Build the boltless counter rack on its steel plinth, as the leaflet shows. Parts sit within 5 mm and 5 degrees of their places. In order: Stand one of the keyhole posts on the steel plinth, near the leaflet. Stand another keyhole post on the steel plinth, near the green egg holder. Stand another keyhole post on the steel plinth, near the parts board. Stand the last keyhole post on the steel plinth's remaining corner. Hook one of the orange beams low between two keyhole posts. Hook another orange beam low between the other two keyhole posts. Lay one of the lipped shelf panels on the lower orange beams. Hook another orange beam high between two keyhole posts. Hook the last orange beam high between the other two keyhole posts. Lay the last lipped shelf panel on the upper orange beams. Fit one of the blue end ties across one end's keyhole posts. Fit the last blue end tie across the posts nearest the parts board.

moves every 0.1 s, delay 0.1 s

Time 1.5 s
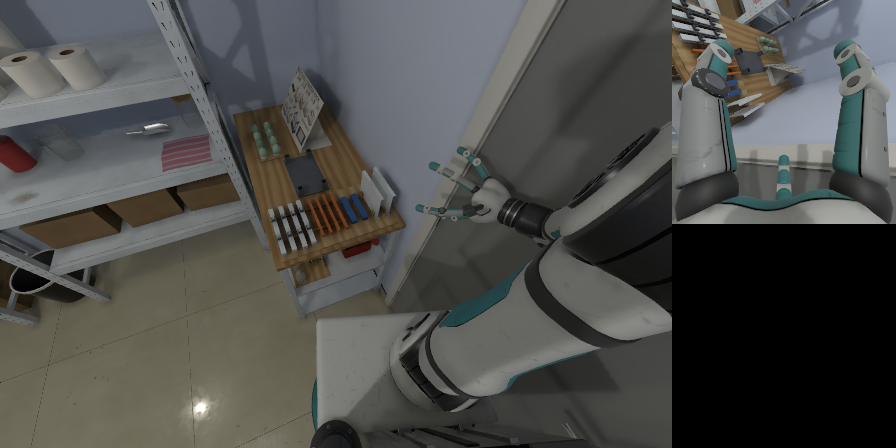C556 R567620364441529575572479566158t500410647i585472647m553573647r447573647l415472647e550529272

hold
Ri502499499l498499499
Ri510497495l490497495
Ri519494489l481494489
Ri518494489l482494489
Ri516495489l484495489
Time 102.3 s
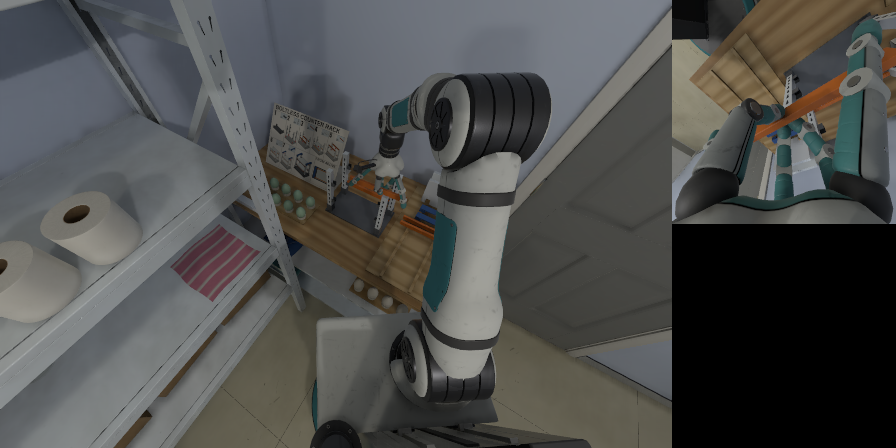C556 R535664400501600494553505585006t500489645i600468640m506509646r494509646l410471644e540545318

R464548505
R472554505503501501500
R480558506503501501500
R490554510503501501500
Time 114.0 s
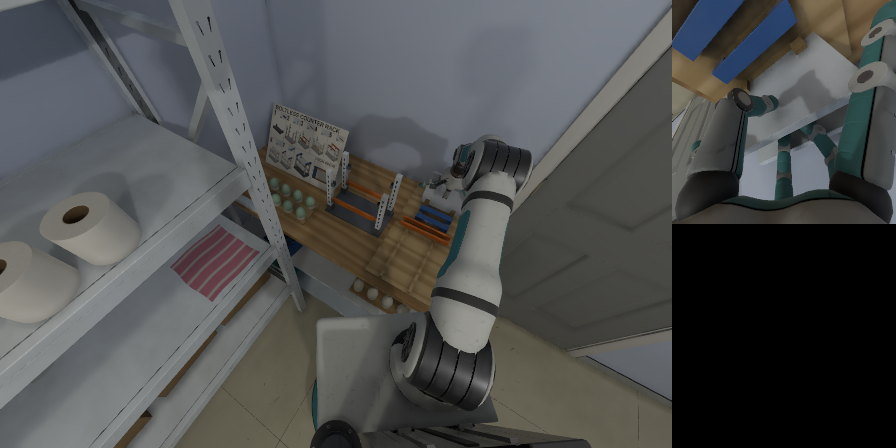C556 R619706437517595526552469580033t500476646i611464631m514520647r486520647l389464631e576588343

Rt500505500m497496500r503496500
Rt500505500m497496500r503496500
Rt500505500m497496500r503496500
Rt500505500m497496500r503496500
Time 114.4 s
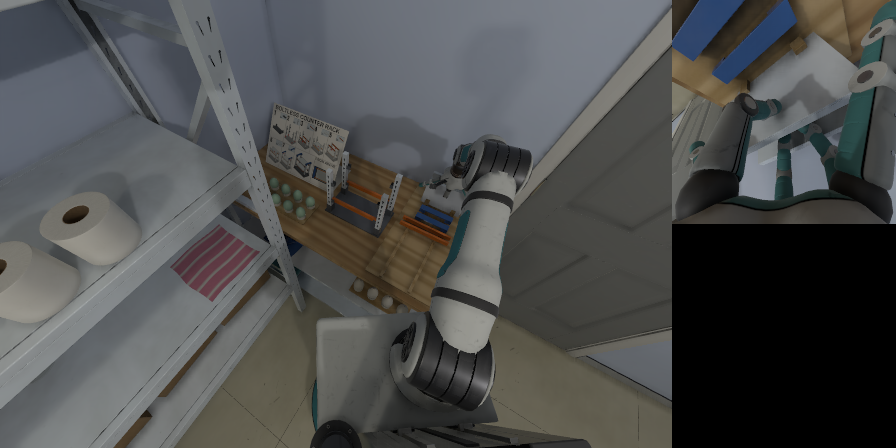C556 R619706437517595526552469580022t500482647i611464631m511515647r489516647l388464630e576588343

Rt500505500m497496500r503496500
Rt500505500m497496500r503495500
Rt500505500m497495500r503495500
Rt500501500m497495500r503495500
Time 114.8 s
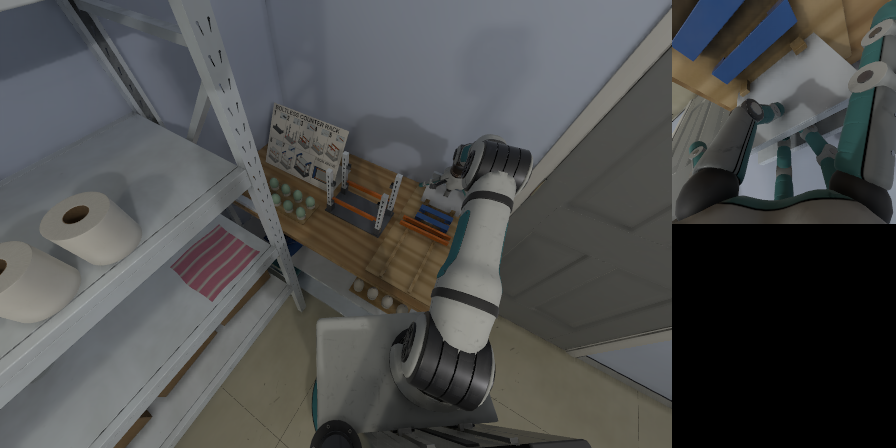C556 R619706437517595526552469580011t500487647i611464631m508511647r492511647l388464630e576588343

Rt500503498m499498498r501498498
Rt500506496i500500499m497496496r503496496l501500501
Rt500510494i497501503m496495495r504495495l504501504
R500498499t500510494i494502505l507502506
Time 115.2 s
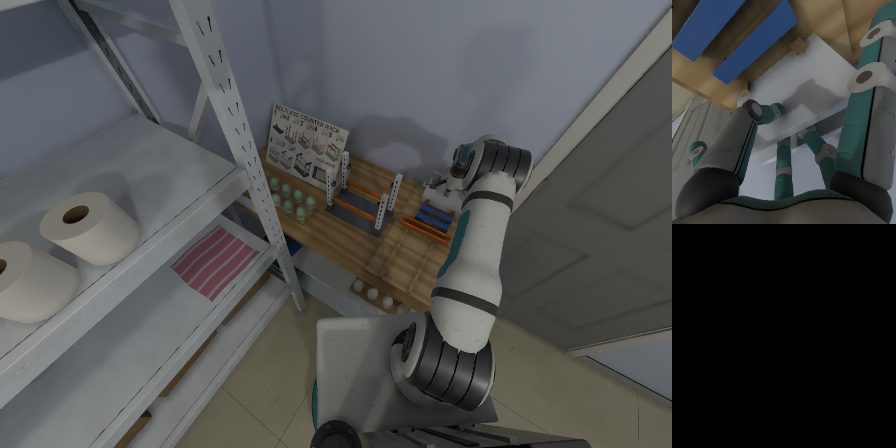C556 R619706437517595525552470580008t500488647i610464632m507509646r493509646l388464630e576589343

R500490499t500509495i494502505l507503506
R500481499i494502505l506502505
R499477498i494502504l506502505
R497480495
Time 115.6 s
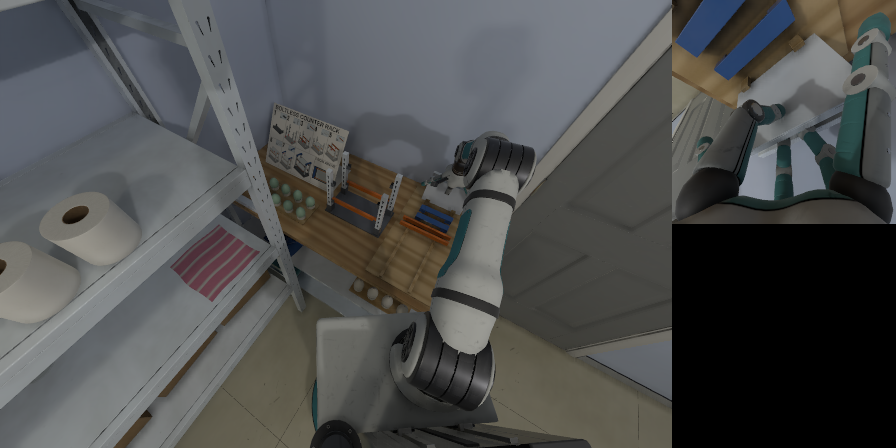C556 R619701437517595525552470580006t500489646i603467638m507509646r493509646l396466637e575586342

R494485491
R491491487
R490497484t500505497m496496497r504496497
R490501484
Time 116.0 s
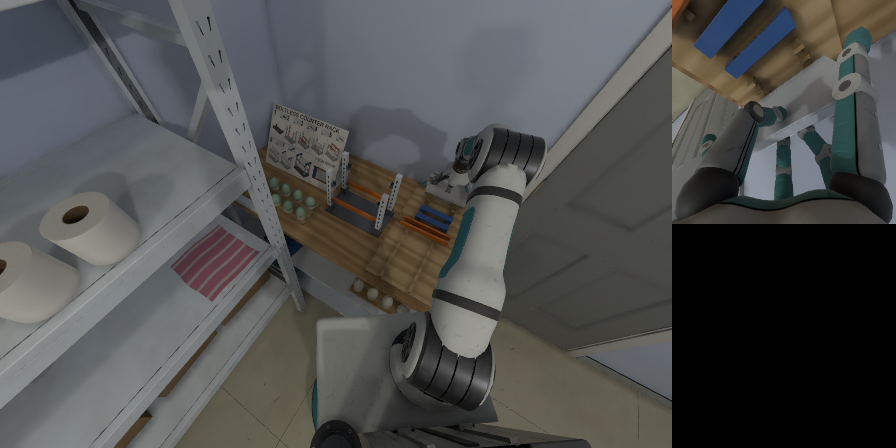C556 R616696433517595526552469580003t500492644i595469643m507508645r494508645l400467640e574579339

R493501489
hold
hold
hold
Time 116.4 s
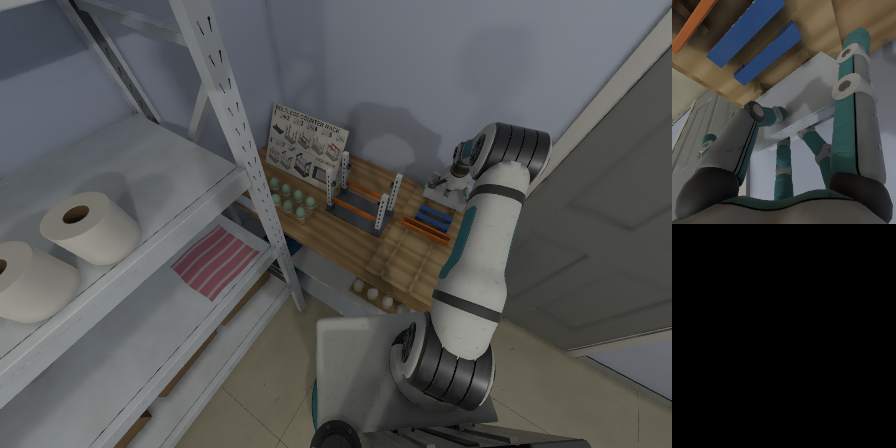C556 R614697429517595526552469580003t500492644i595469643m506508645r494508645l400467640e573575338

hold
hold
R499487497
R497476495500498499500t500509495i506498496m494492495r506492495
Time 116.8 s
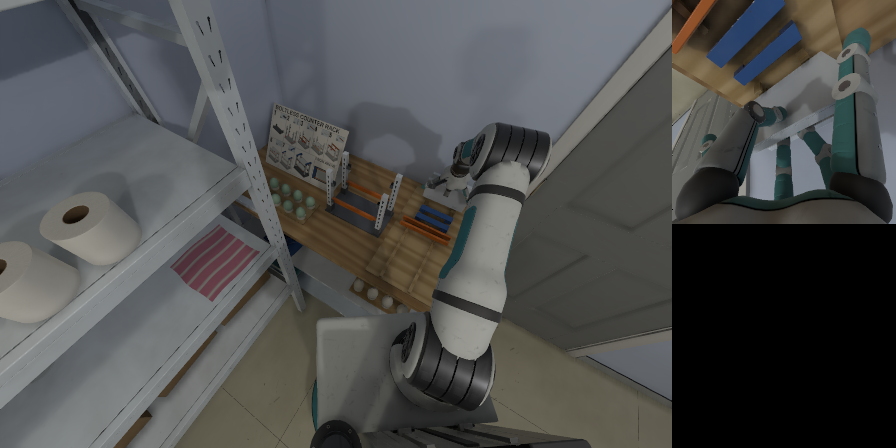C556 R614697429517595525552470580003t500492644i595469643m506508645r494508645l400467640e573576338

R493471490497491494500t500514491m491489491r509488491
R489474485493482490500i505498497m491489491
R486481482490474486500m491489491r509489491
R485490479488469483500
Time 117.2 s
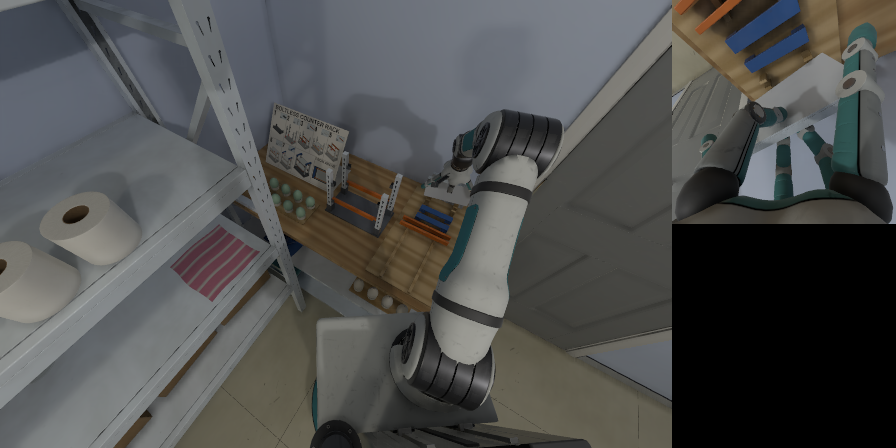C556 R611686425522595523533471590001t500493644i599468641m506507645r494507645l400467640e569567334

R484496479487467483500
R485497479487467483500
R486498479487466484500
R486498479487466484500
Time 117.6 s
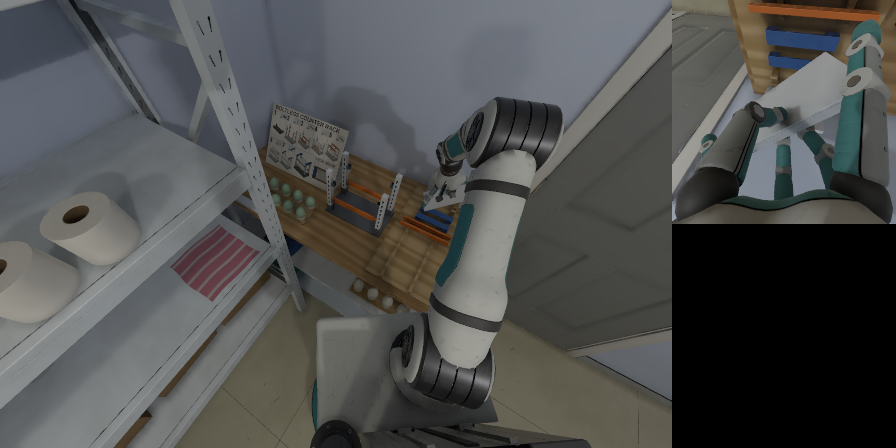C556 R605684416535591520480487597001t500493644i600467640m506507645r494507645l400467640e562560331

R486497479487466485500
R486498479487466485500
R487500478486467485500t500513492r509488491
R486502479486467485500
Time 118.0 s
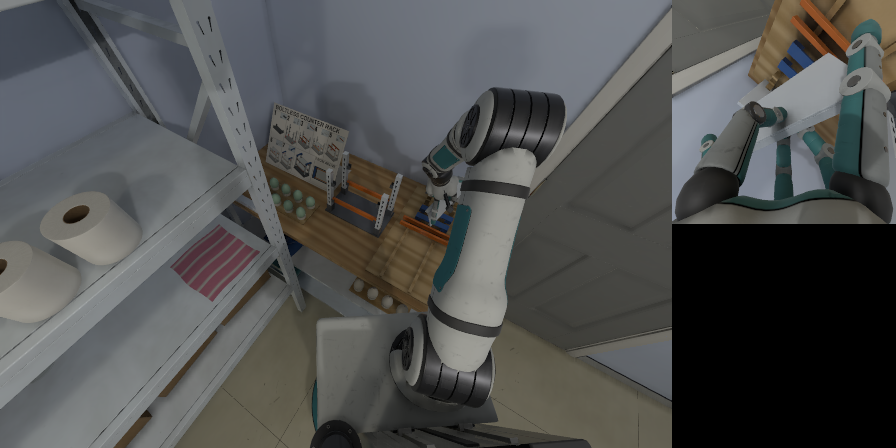C556 R600684408545586523435514574001t500493644i600467640m506507645r494507645l400467640e557554327

R486503480486466485500
R486505480486466486500m490488491r510488490
R486507480486467486500
R487509480486467485500
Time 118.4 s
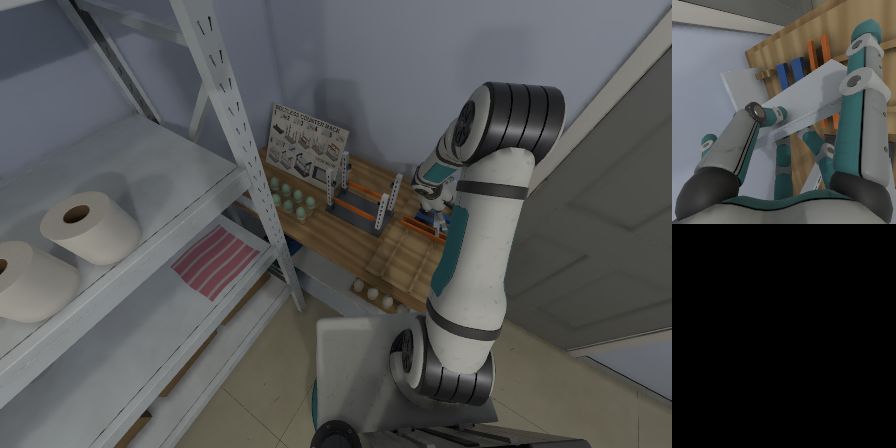C556 R594686400550582529414542529001t500493645i600467640m506506645r494507645l400467640e553551324

R487510480487466485500
R487511479487465485500
R487511476489465485500
R486511475491466486500
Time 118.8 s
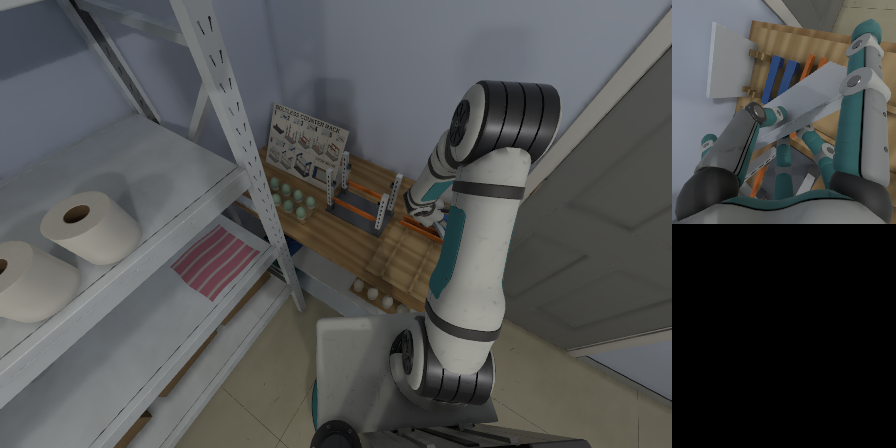C556 R588691391550577539425561476001t500492645i600467640m506506645r494506645l400467640e551550324

R483514474493467489500
R481519476495470492500
R484523482497478496500
R490524490499488498500
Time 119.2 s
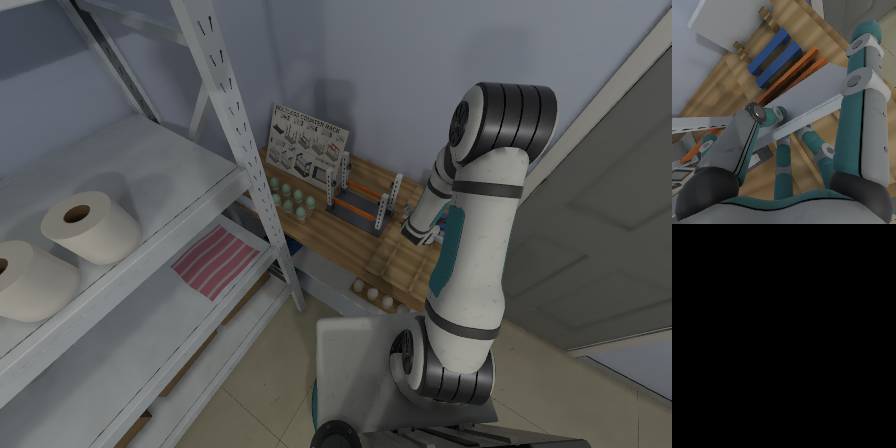C556 R580698382540575553454567441001t500492645i600467640m506506645r494506645l400467640e551551325

R496515496500495499500t500513491m490488490r509489491
R499505498
hold
hold
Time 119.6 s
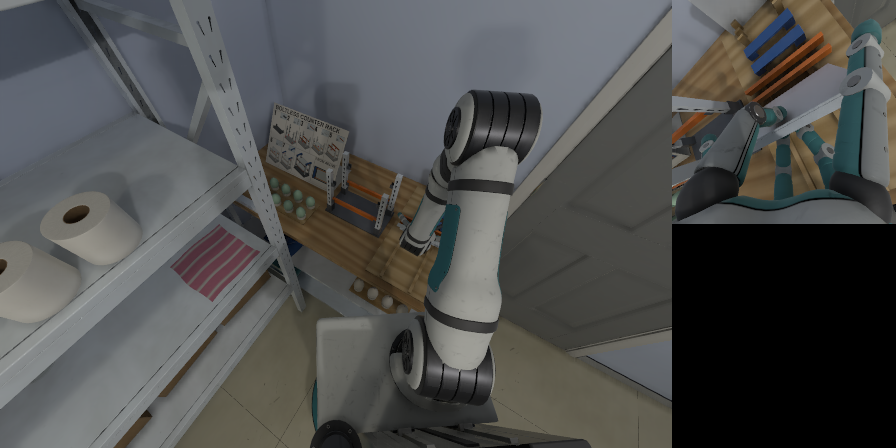C556 R578704380537574556459567438001t500492645i600467640m506506645r494506645l400467640e553556330

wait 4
R501499499t500512492
hold
R501499499
hold
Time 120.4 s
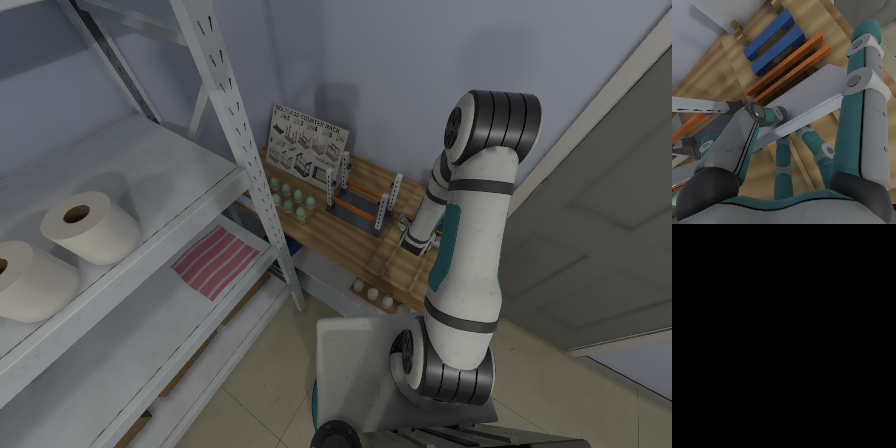C556 R578704380537574556459567438001t500492645i600467640m506506645r494506645l400467640e553556330

hold
R502501501
R503504503500499500500
R503506504m490488489
R502505504501500501500
R501502502501500501500
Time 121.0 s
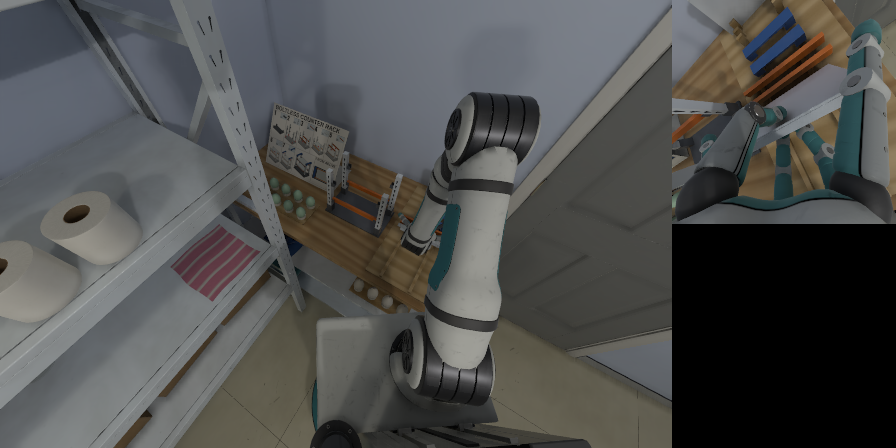C556 R579706382537575556460567437001t500492645i600467640m506506645r494506645l400467640e554558331

hold
hold
R497503494t500509495m492491493r507492494
R494506488499500500500t500503498m497497497r502497498
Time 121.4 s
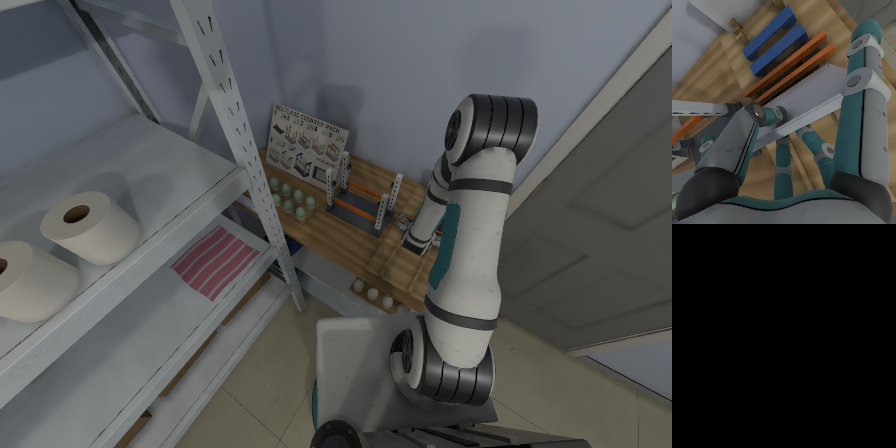C556 R579706382536575556459567438000t500492645i600467640m506506644r494506645l400467640e554559332

R493509486t500499500m500501500r500501500
R493509487499500501500
R493511488498500501500t500499500m500500499r500500499
R494512489498500501500m500500499r500500499
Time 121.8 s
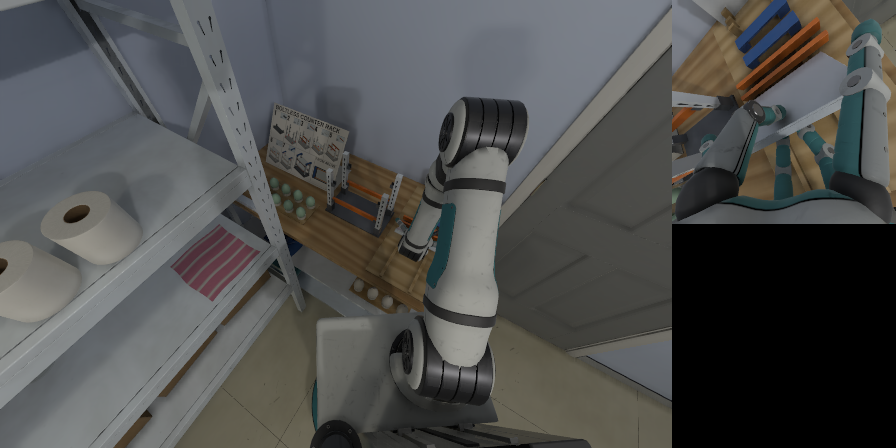C556 R576710378536575555459566437005t500490646i600467640m507508645r493508645l400467640e553561334

R495513491499500501500t500497499m501502499r498502499
R496514493499500501500t500492499i504499497m504506500r496506500l496499497
R498515495499500501500t500487500i507498495m508511501r493511501l493498495
R499516496499500501500t500485501i507498495m511515501r491514501l490497492
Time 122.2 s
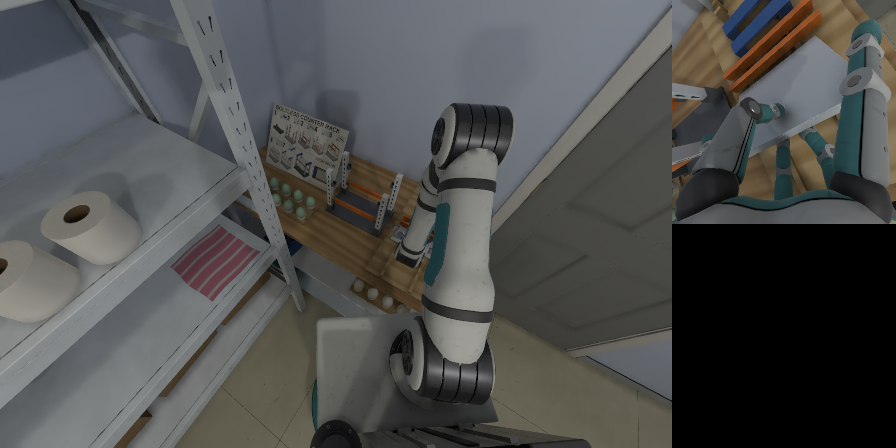C556 R574716374535577554458564435011t500486645i600467640m508510645r491510645l399467639e552566338

R499515496499500501500t500488501i506498495m512517501r490516501l492497493
R500512498499500501500t500490501i505499496m512517500r489516500l494498494
R500511499499500501500t500490500i506498495m507510500r489516499
R500510499499500501500t500490500m504506500r489515498l496499496
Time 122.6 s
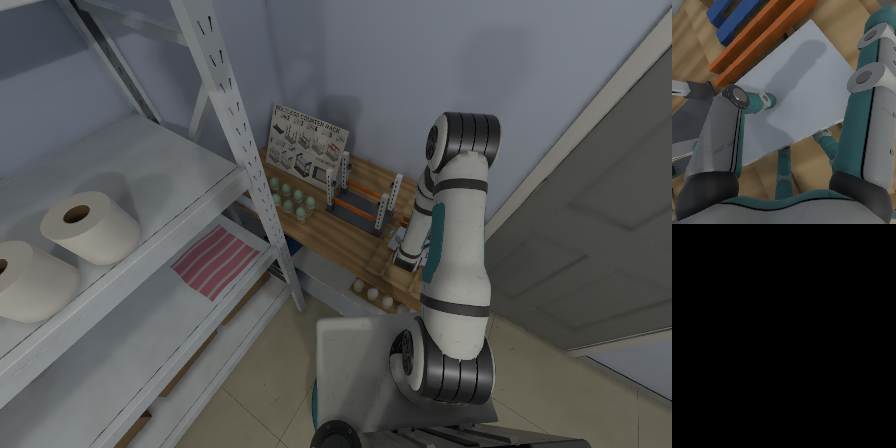C556 R573723373534578552457562435050t500470646i608465634m521528646r481528646l391464632e552572342

R500507498498500502500t500489500i503499497m503505501r489514498l496499496
R499503497497500502500t500489500m505507501r496505501l496499496
R499500496496500503500t500489500m508510500r498502502
R499500496495500503500t500490500i503499497m509511500
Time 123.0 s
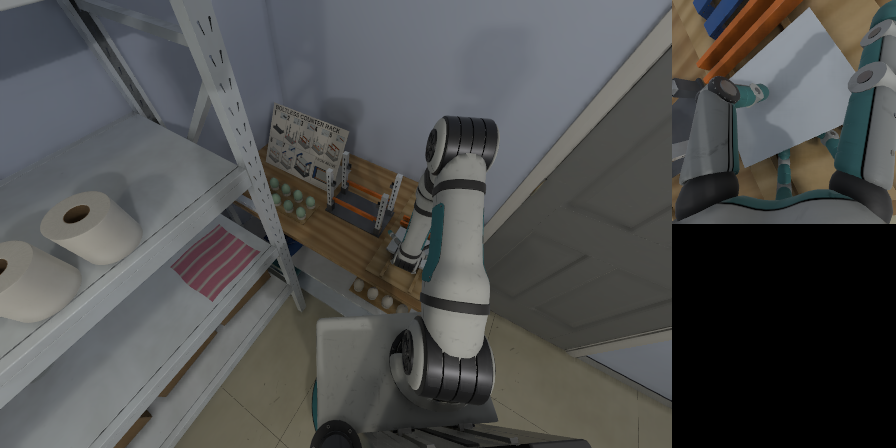C556 R573726373532580551456560433076t500459646i611464631m525536646r469543644l391465632e553574343

R499500496495500503500
R498500497496500503500m503503500
R498500496496500503500m500501500
R499501496496500503500m499500500
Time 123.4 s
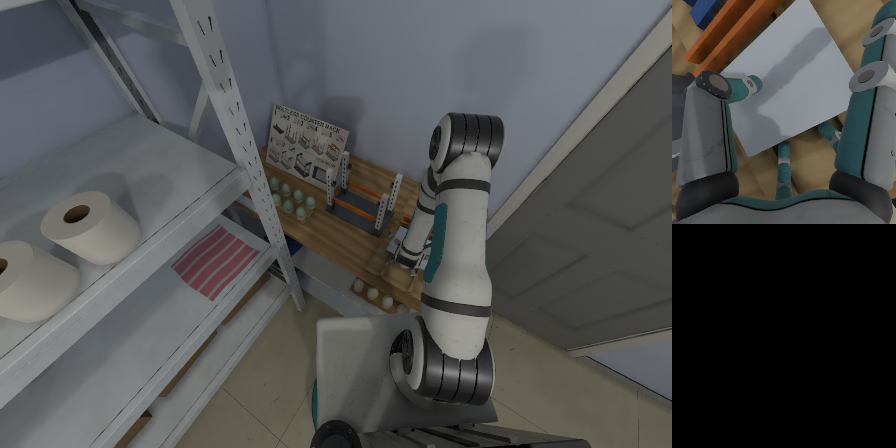C556 R572727371529585545454553429093t500447646i612464630m534546646r469543646l391465633e554572341

R499501496496500503500m499499500
R499501497495500503500m498499500
R499501497495500503500m498499500
R499499496496500503500m498498500
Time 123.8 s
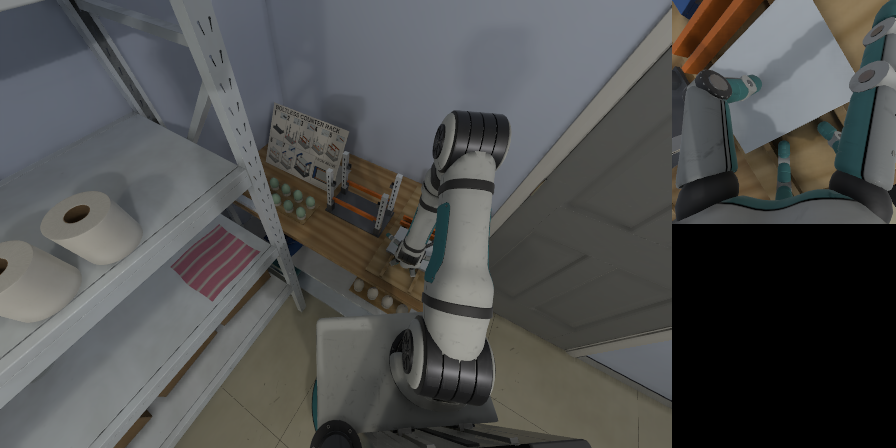C556 R571727370525589539451546426092t500447646i612464630m533545646r469543646l391465633e555570340

R499495496497500502500
R498489497498500501500
R498481497
R499476496
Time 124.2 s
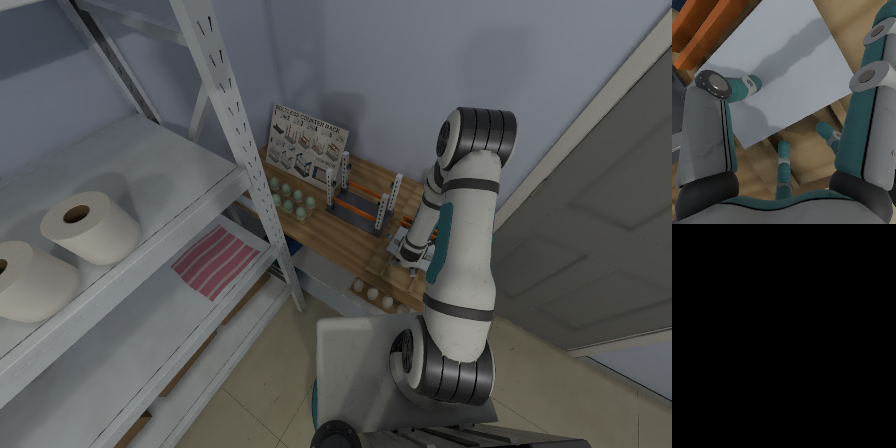C556 R570726368522591534450541424091t500447646i612464630m531543646r469543646l391465633e555567338

R500483497
hold
hold
R500500500
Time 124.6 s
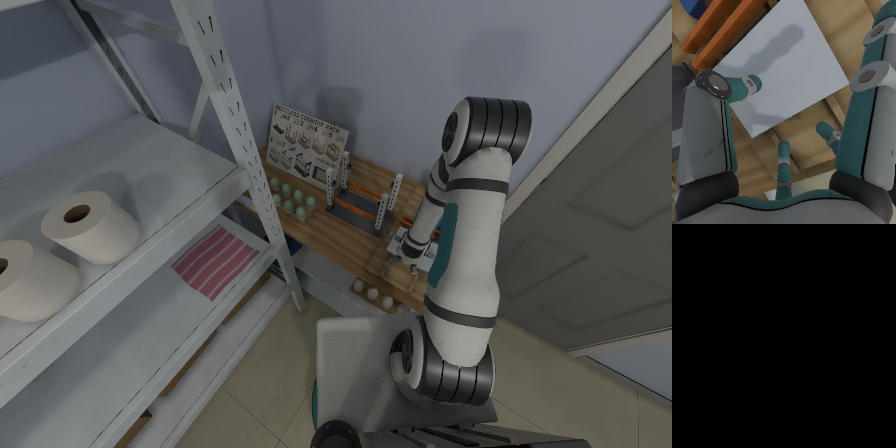C556 R570719368522591534450541424091t500447646i612464630m531543646r469543646l391465633e554561334

R501499499t500498500m501501500r499501500
R505496500498500497500t500495500m503504500r497504500
R509494502496500494500t500491500m505507500r495507500
R510492503494500493500t500489500m507509500r493509500
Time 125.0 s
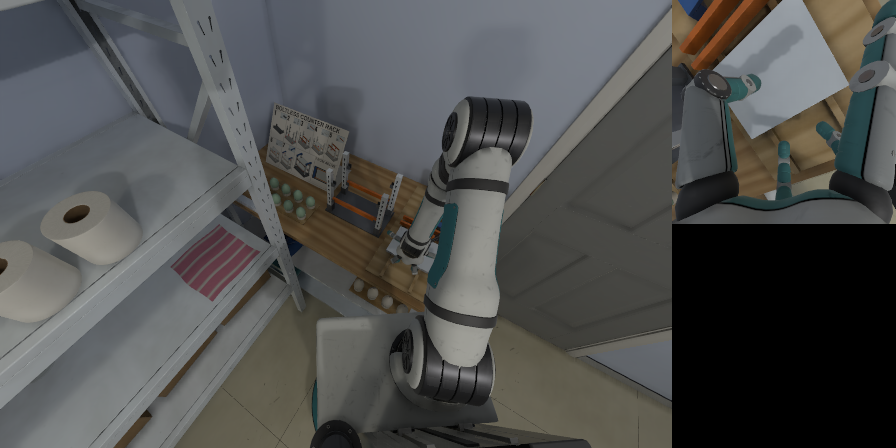C556 R571719368524591533451541423094t500445646i612464630m532544646r468544646l391465633e554561333

R510491502492500493500t500489500m507510500r493509500
R510492503491500494500t500489500m507510500r493509500
R509493503491500495500t500489500m507509500r493509500
R508495504491500497500t500489500m507509500r493510500
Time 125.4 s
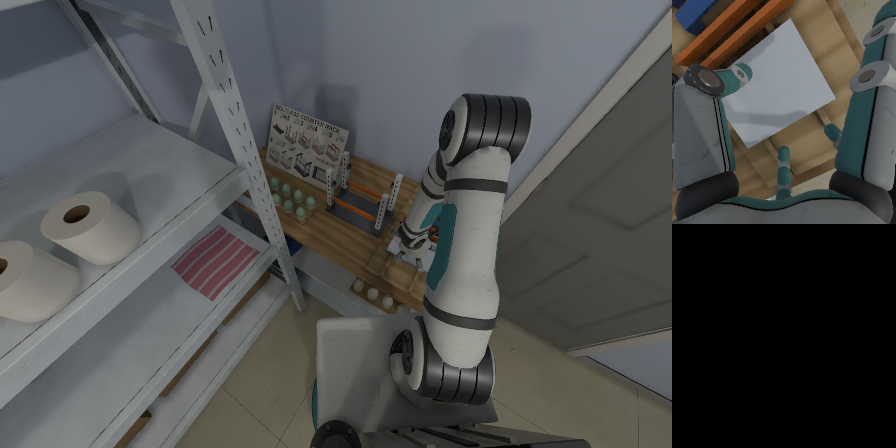C556 R575716369533592523455537419120t500432647i612464630m540555647r460555647l391465633e552559332

R507496505491501499500t500490500m507509500r493510500
R506497506491502502500t500488500m507509500r493509500
R504498506492502504500m506509500r494509500
R503499506493502506500t500495501m504506500r496506500
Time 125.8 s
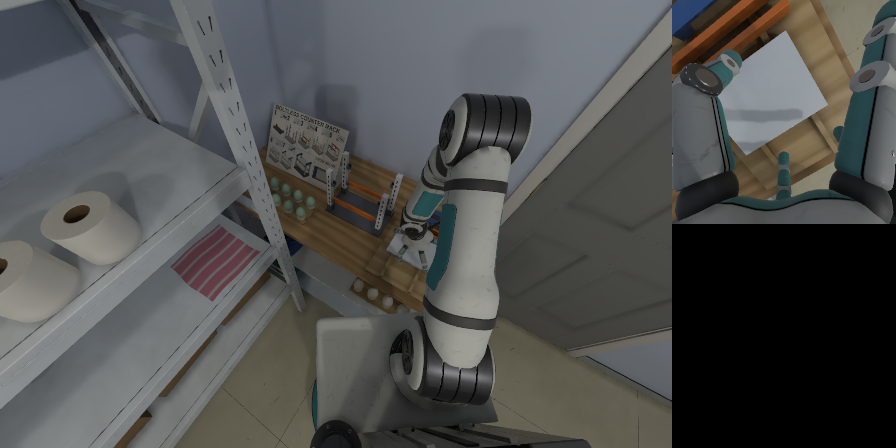C556 R578714371534593511454527415150t500417647i612464630m549567647r451567647l391465633e552559332

R502499505493502508500t500496500m502503500
R501498506494502510500t500498500
R500497506496502512500
R500497507498502513500
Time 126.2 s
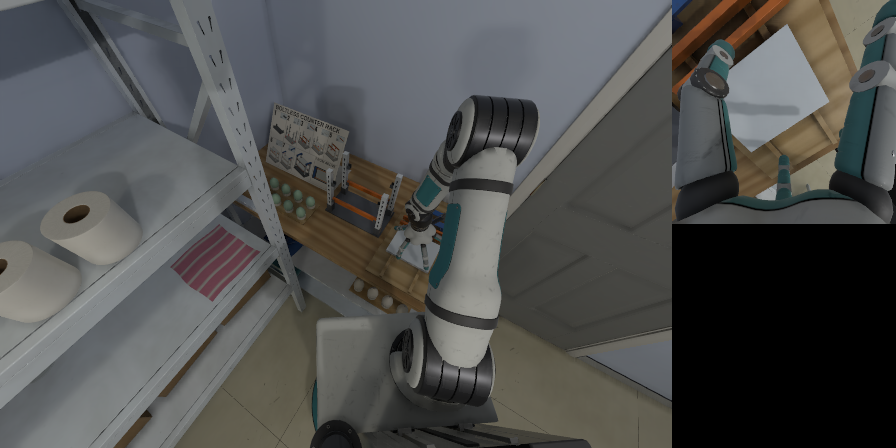C556 R578714374524597500449513415158t500410647i612464630m553573647r447573647l391465633e556560332

R499498507499502515500
R499506507501502513500
R499516506502501509500
R500517503501501505500
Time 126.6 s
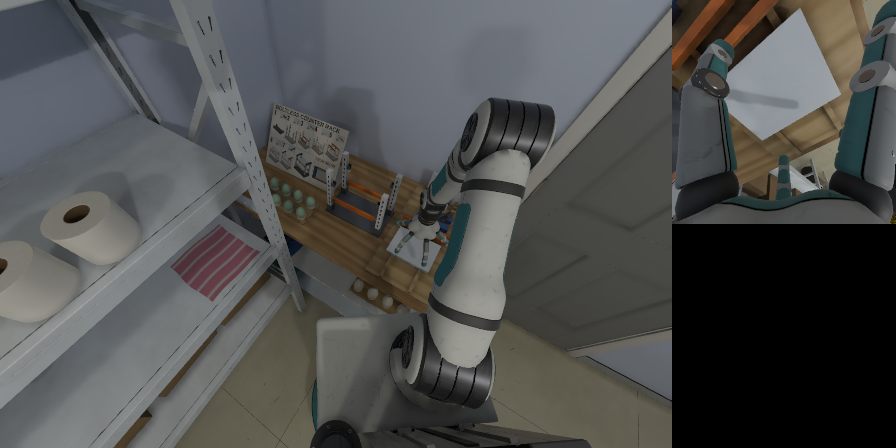C556 R578713377506600498446502416158t500410647i612464630m553573647r447573647l391465633e562562332

R500508501
hold
hold
hold
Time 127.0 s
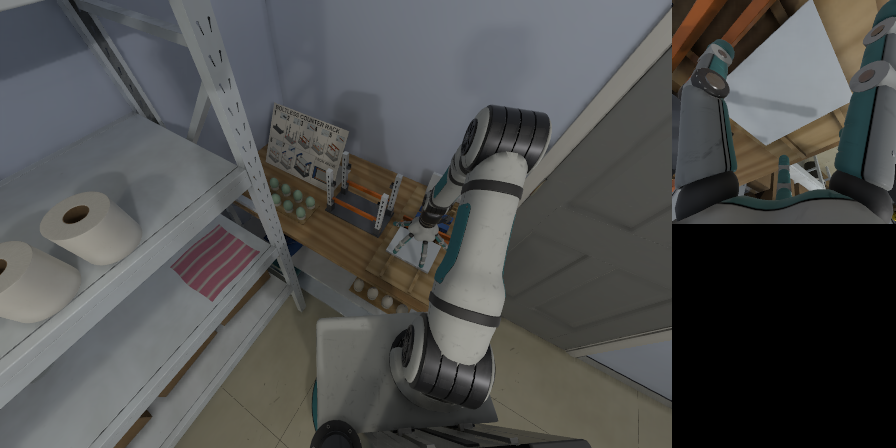C556 R577719379500600499445499417158t500410647i612464630m553573647r447573647l391465633e564565334

hold
R499509499
R499518499501499500500
R499520499
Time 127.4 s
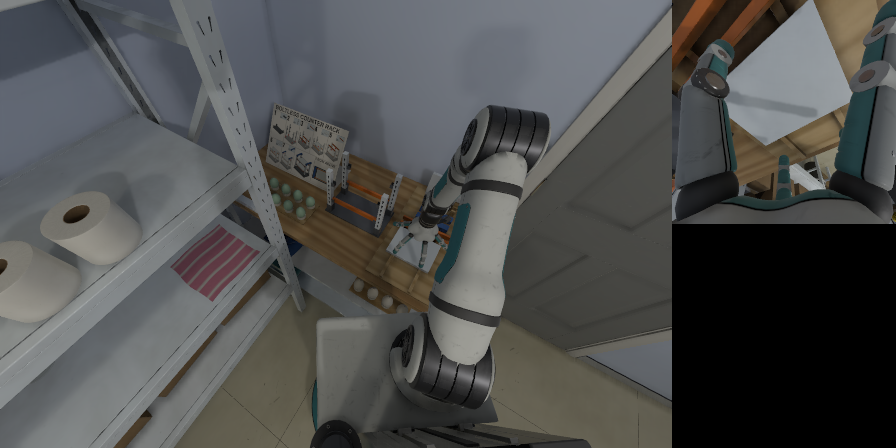C556 R577720379500600499445500417158t500410647i612464630m553573647r447573647l391465633e564566336

R500516499
R500513499
R500511499
R500506499
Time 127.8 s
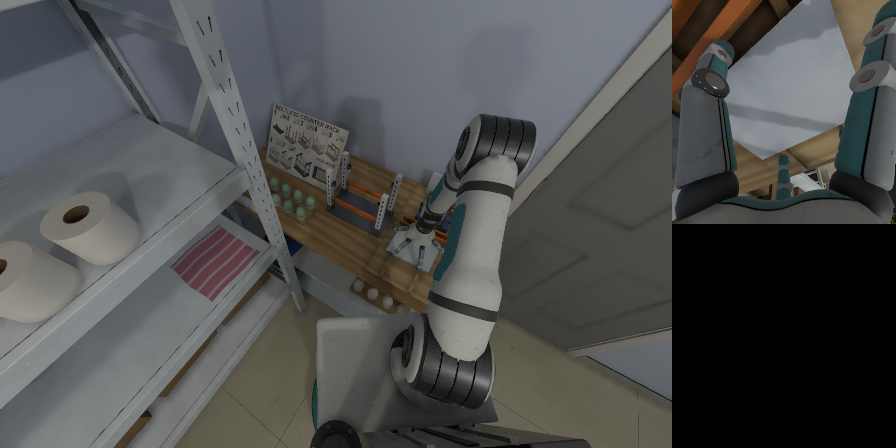C556 R577728379500600500445500416158t500410647i612464630m553573647r447573647l391465633e565572339

R500502499
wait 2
Rt500502500i501500499m499499500r501498500
Rt500505500m497496500r503496500
hold
Rt500504500m498497500r502497500
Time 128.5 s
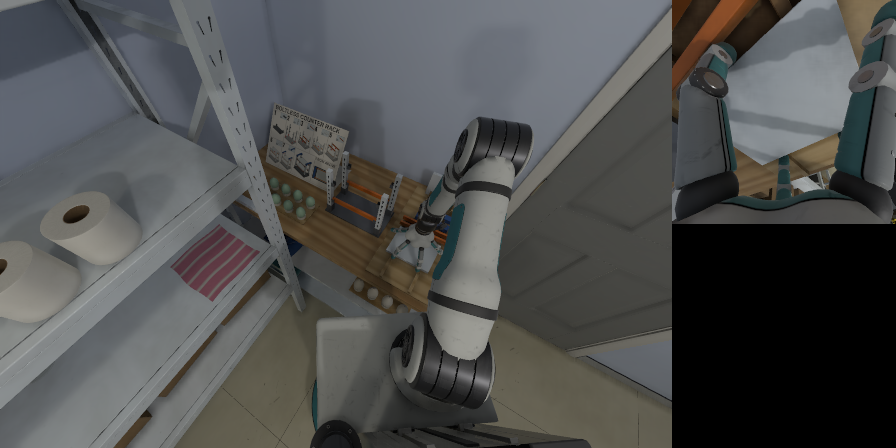C556 R577730379500600500445500416156t500414647i611464631m550569647r450569647l391465633e565573340

Rt500498500m498497500r502497500
Rm498496500r502497500
Rt500502500m499499500r501499500
Rt500511502i499500500m496495502r504495502l498499498
Rt500517503i496501503m493490503r507490503l501500501
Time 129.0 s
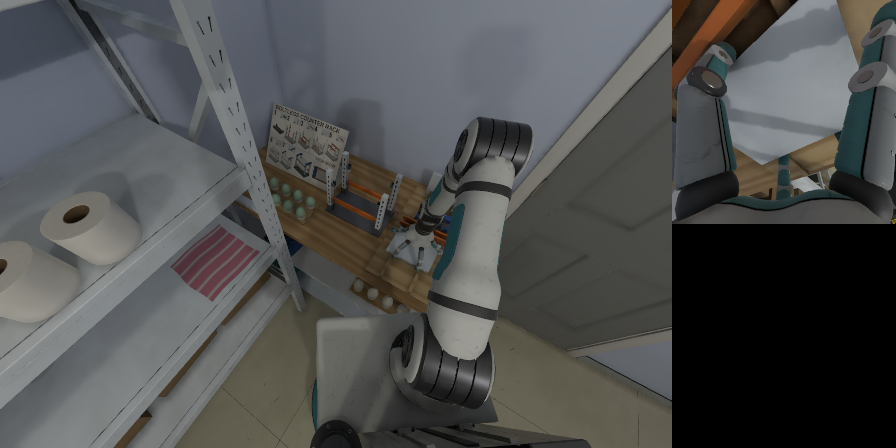C556 R577730379500600500445500416152t500413647i611464631m548567647r452567647l391465633e565573340

Rt500517504i494502505m491486504r509487504l504501503
R500497499t500518503i495501504m491485503r509486503l505502504
R500486499i497501502l506502504
R501472500i498501501m493487502r506487502l506502504
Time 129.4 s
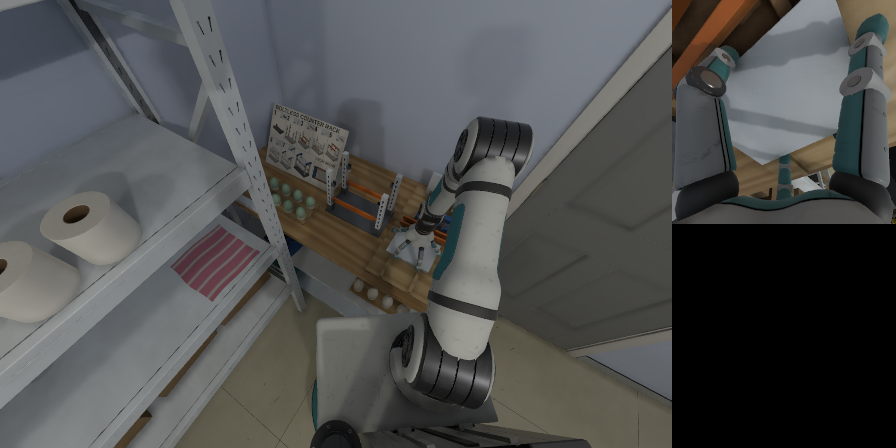C556 R577730379500600500445500416147t500416647i603467638m546566648r454566648l395466636e565573340

R501461501m494486502l506502504
R501455502500501500500i501500499l507502504
R501448505499501500500l507502504
R501442509499501501500
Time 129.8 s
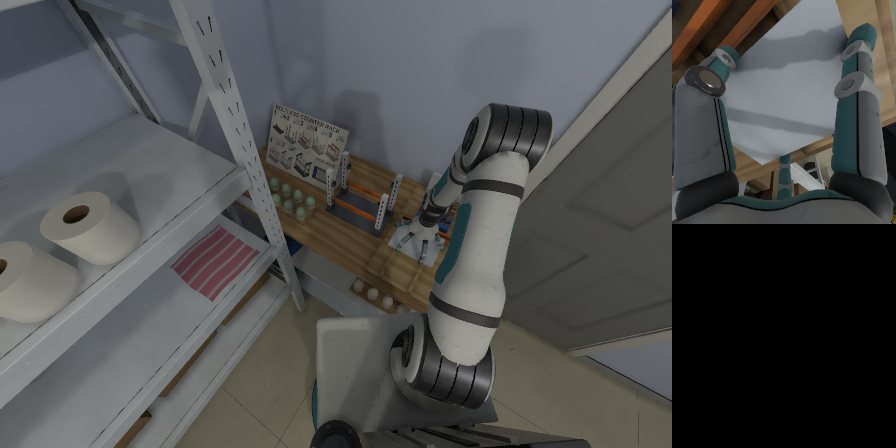C556 R577715379500600500445500417147t500416647i598469641m545566648r455566648l402468641e563562333

R500438511498502501500i502499499m495486502r505487502l506502503
R498438512
R495439513499501500500
R492441516499501500500t500519503m496486502r503487502l506502503
